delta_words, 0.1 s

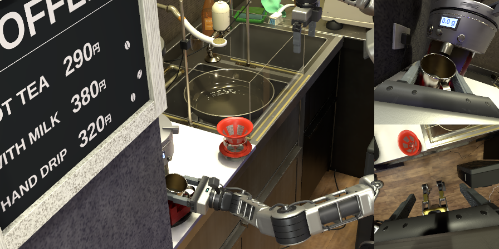R 304 903 1736, 0 100 0, 51 0 86, 110. L -120 1202 1422, -93 -8 35, 36 -6 93, 71. Camera 1325, -4 57 82, 100 7 0

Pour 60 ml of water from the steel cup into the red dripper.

R right 0 L right 9 up 3 near 1 tipaway 2 ccw 1 tipleft 8 close 10
